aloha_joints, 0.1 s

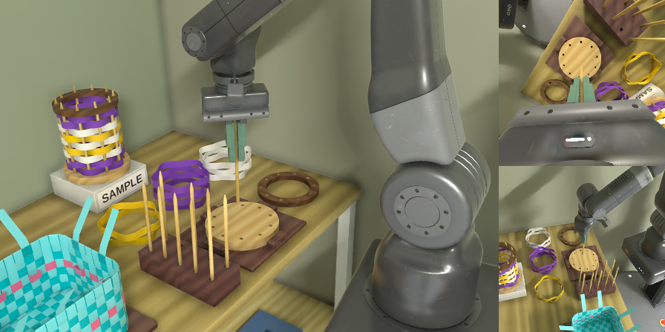R joints 5 20 107 1 53 49, 414 -94 164, 1 2 -100, 82 58 2, 5. Torso joints 462. Camera -23 680 613, 41 -78 -47, -89 -45 -4
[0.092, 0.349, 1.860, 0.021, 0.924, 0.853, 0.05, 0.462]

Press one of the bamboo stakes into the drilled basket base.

[0.198, 0.360, 1.865, 0.009, 0.914, 0.755, 0.00, 0.462]
